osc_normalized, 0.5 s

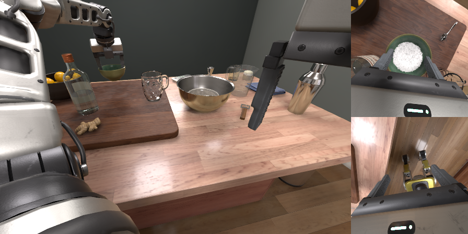R 278 30 261, 0 0 -100, 0 -100 0, 110. L 379 730 189, 17 41 -90, 93 -38 0, 81. Camera 104 62 359, 60 58 -56, 70 -72 0

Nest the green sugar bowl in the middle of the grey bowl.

[0.000, 0.000, 0.000, 0.000, 0.000, 0.000, -1.00, 0.400, -0.530, 0.222, -0.003, 0.003, -0.388, -0.52]
